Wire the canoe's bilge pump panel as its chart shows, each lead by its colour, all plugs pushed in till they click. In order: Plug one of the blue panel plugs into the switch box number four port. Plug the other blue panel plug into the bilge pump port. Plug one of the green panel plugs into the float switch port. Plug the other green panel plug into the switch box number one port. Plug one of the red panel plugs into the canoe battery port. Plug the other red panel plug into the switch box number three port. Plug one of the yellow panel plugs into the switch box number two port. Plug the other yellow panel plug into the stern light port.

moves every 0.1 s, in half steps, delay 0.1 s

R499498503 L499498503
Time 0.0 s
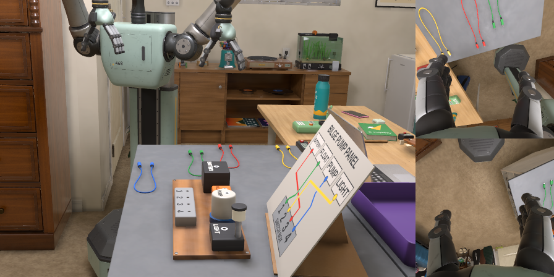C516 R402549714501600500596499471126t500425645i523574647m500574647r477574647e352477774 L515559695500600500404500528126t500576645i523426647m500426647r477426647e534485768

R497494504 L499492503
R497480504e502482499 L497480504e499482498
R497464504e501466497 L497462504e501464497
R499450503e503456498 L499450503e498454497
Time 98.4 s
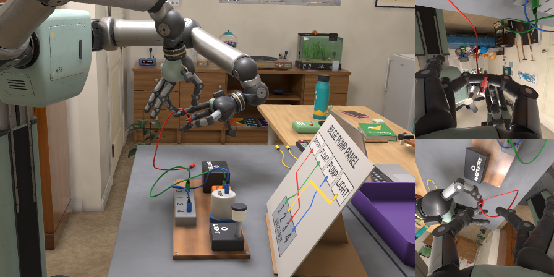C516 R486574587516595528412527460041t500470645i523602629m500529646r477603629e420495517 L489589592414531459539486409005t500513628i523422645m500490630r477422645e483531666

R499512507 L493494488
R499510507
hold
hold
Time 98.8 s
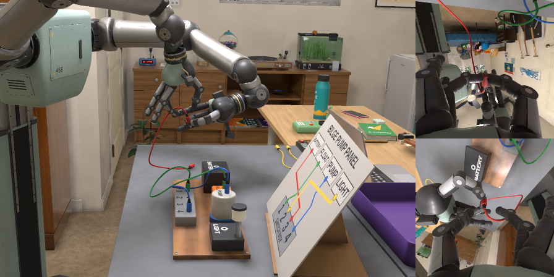C516 R486577588516595528413527459041t500470645i523602629m500529646r477603629e421496517 L489588590414530459538485409005t500513628i523422645m500490630r477422645e482532665

Lm500528475
L497498502
hold
hold
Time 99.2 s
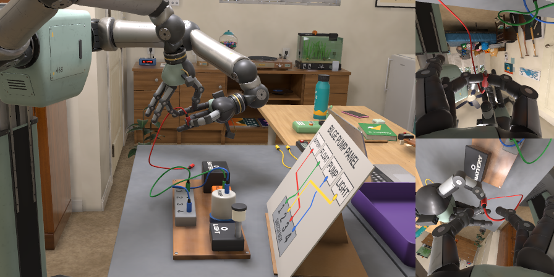C516 R486577588516595528413527459041t500470645i523602629m500529646r477603629e421496517 L488588591414530459538485409005t500513628i523422645m500490630r477422645e482532665

hold
L497498504
hold
hold
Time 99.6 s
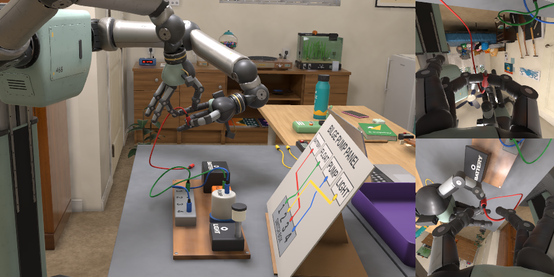C516 R486577588516595528413527459041t500470645i523602629m500529646r477603629e421496517 L489588591414530459538485409005t500513628i523422645m500490630r477422645e482532665

hold
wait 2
R501506502503498501500t500504500m500497500
R504516503t500506500m500496500
R505524502503500501500m500496501
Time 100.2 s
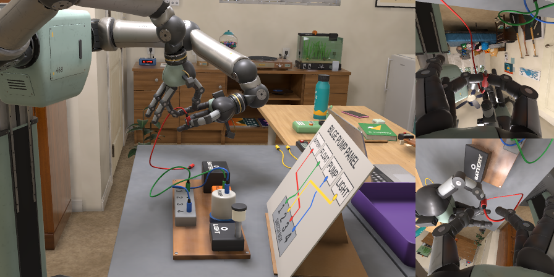C516 R487578588516594529413527459038t500472645i523602629m500527646r477603629e421496517 L489588591414530459538485409005t500513628i523422645m500490630r477422645e482532665

R505526502504500500500t500506500m500496501
R505522504t500506500m500495500
R501516506t500505500m500494500
Rt500505500m500494500
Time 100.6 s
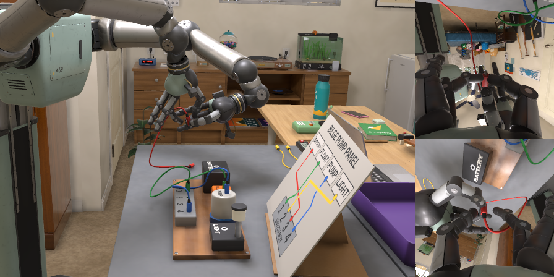C516 R488583589516594531413528460024t500479645i523602629m500521647r477603629e423501517 L489588591414530459538485409005t500513628i523422645m500490630r477422645e482532665

Rt500505500m500494500
Rt500505500m500494500
Rt500505500m500494500
Rt500505500m500494500
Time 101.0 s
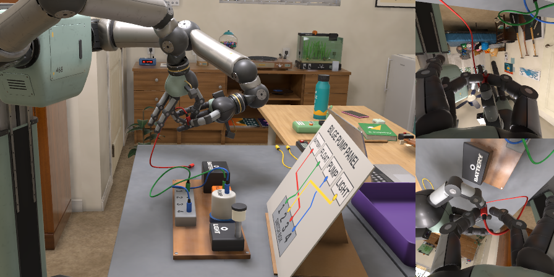C516 R488584589516594531413528460014t500483645i523602629m500515647r477603629e423501517 L489588591414530459538485409005t500513628i523422645m500490630r477422645e482531665

R498500501t500501500m500494500
Rt500502499m500497499
Rt500514494i500499502m500480490r500497503 L497498502
Rt500526486i500497503m500465477r500494505 Lt500484490
Rt500532480i500494505m500456466r500494505
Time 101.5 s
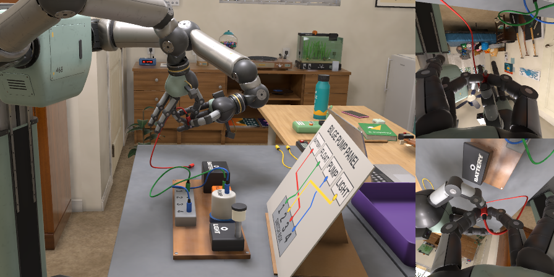C516 R488584589516594531413528460008t500485645i523603629m500511647r477603629e423501517 L489588591414530459538485409005t500513628i523422645m500491630r477422645e482532665

Rt500531481i500494505m500457467r500494505
Ri500494505r500494505
Rt500530482i500494505r500494505
Ri500493505r500493505
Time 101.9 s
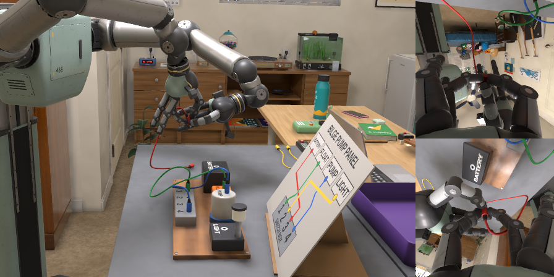C516 R488584589516594531413528460006t500487644i523596634m500511646r477596635e423501517 L488588591414530459538485409005t500514628i523422645m500491630r477422645e482531665

Ri500493504r500496503
Ri500493504
Ri500493504r500499501 Lt500487492m500523482
Ri500493504 Lt500495498m500509495
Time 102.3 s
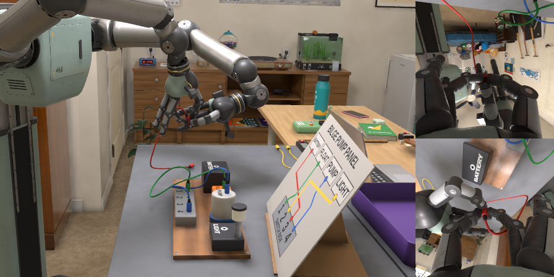C516 R488584589516594531413528460006t500487644i523587641m500511646r477590640e423501517 L488588591414530459538485409005t500514628i523422645m500491630r477422645e482531665

Ri500493503 Lt500501500m500501500
Lm500499500
Ri500496502
L499500503t500501499m500499499
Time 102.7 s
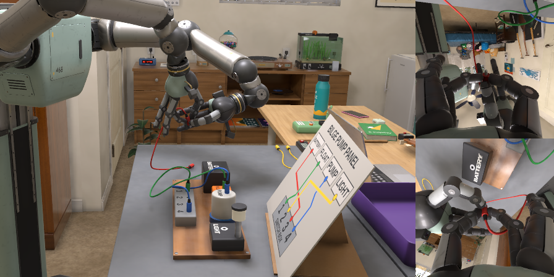C516 R488584589516594531413528460006t500487644i523579644m500511646r477589640e423501517 L489588591414530459538485409008t500515629i523422645m500490631r477422645e482531665

L505500504t500503499i500498499m500497499r500498499
L514502508t500507500i500491495m500492500r500491495
L524504514t500509500i500486493m500490500r500486493e498514492
L530506520503498498500t500505500i500482489m500493500r500482489e501512502
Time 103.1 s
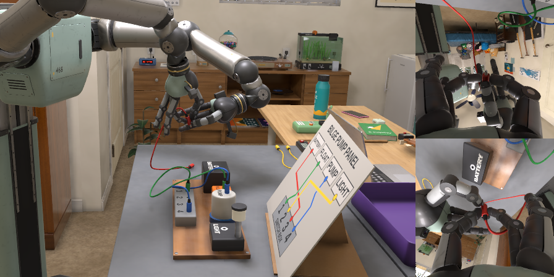C516 R488584589516594531413528460006t500487644i523578645m500511646r477589640e423501517 L491589592414530459538485409017t500519628i523418642m500484630r477417642e482533664

L529510527508496493500t500502500i500486491r500486491e501502513
L521514534513492490500i500490492r500490492e501490522
R498500501 L512518537518488487500i500494495r500494495e504480532
R504504500500502504500 L501522538523484485500i500496497e506474543
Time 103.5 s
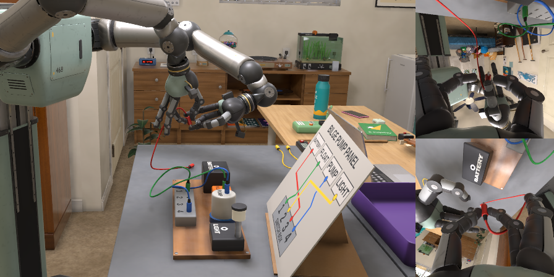C516 R489584589516594531413528460006t500487644i523577645m500511646r477589640e423501517 L497592597416535458540488409026t500523628i523401633m500479630r477401633e483531668

R515510498500502509500 L492524539526482481500r500498498e501472550
R531522498501506513500 L489524541526482481500e500480553
R545532495501508518500 L489524541527484483500r500499499e501486555
R559544494500510525500 L489526541529484482500
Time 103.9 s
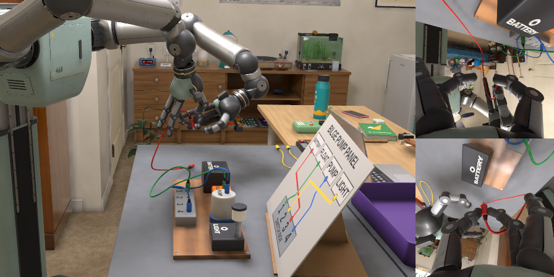C516 R493587589509595531410521463006t500487644i523577645m500511646r477589640e429503523 L497598606429555456552500415026t500523628i523397629m500479630r477398629e484525684

R565550493501512527500 L489526538529482482500
R557552495501512522500 L489524538529482482500
R544552496501510518500 L487526537529484482500
R528544496500506512500 L486524536528484480500
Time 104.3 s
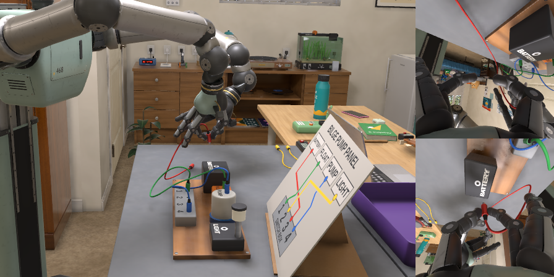C516 R505597587495595532405506469006t500487644i523577645m500511646r477589640e439509535 L496604614441571461562508422026t500523628i523398629m500479630r477398629e483524694

R513536495501504506500 L486524536529482482500
R504526495 L487524537529482482500
R499516498 L486526536529484482500
R497506499 L487526535529484482500
